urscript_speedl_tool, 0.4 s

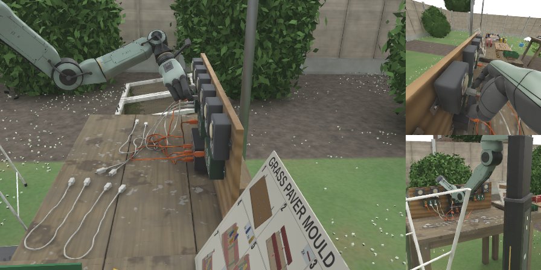R -24 397 1280, 52 85 -6, -1 -7 -100, 16, tips 22 32 129, 23 80 131, 8 53 87, -13 49 78. Base. Camera 613, 1 38 92, 100 -3 0

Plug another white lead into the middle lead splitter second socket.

speedl(in_tool([-0.055, 0.002, -0.060, 0.04, 0.00, -0.06]), a=5)
rq_move(223)
set_thumb([0.000, 0.000, 0.000])
set_index([0.000, 0.000, 0.000])
set_middle([0.000, -0.002, 0.004])
set_ring([0.000, 0.000, 0.000])
set_base([0.000, 0.000, 0.000])
